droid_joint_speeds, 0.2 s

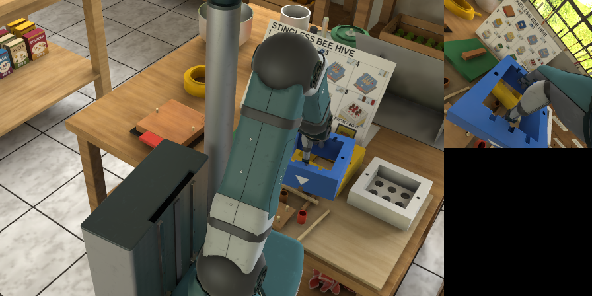R joints -91 20 122 -1 0, 33 516 170, 0 2 -100, -2 100 2, 86, tips 13 0 126, 21 102 125, 4 100 128. Torso joints 708. Base. Camera 270 -487 1053, -33 68 -66, 88 47 4

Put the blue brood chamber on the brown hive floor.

[-0.01, 0.00, 0.00, 0.00, 0.00, 0.00, 0.000, 0.000, 0.000, 0.000, 0.000, 0.000, 0.005, -0.002, -0.001, 0.000, -0.022, 0.000, 0.01]
